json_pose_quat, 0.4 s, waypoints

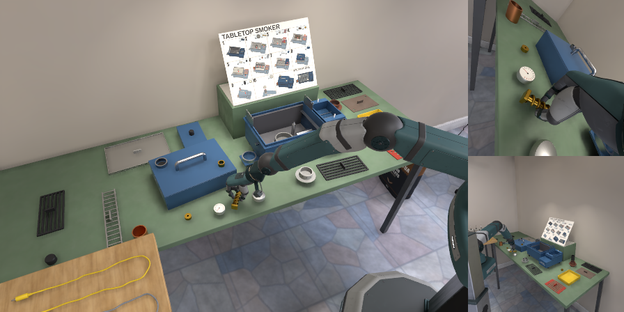R 792 37 34, 1 0 -100, 100 3 0, 8, tips 15 30 124, 17 62 125, 7 44 70. Base. Camera 464 703 960, 32 -65 -69, -91 -42 -3
{"arm": {"position": [0.792, 0.037, 0.034], "rotation": [0.002, 0.697, 0.718, 0.002], "gripper": 0.008, "thumb": [0.015, 0.030, 0.124], "index": [0.017, 0.062, 0.125], "middle": [0.007, 0.044, 0.070]}, "base": [0.000, 0.000, 0.000]}

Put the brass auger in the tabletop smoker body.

{"arm": {"position": [0.759, -0.011, 0.094], "rotation": [0.001, 0.723, 0.691, -0.001], "gripper": 0.000, "thumb": [0.016, 0.044, 0.119], "index": [0.018, 0.048, 0.120], "middle": [0.007, 0.044, 0.066]}}
